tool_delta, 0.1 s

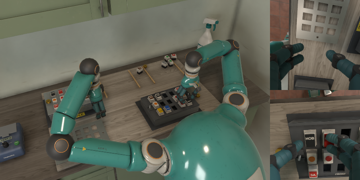R 234 868 911, -1 100 0, -92 -1 -39, 42, tips 0 -31 145, 12 28 146, -12 29 146. L -188 788 759, -1 100 1, -48 -1 88, 41, tips 0 29 146, 12 -28 147, -12 -29 146. Base. Camera 1880, -2 66 75, 100 3 0

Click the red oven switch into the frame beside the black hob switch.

R500504519501500500503t500500500i500503501m500502501 L500500500500500500501t500500500i500500500m500500500 B500500500
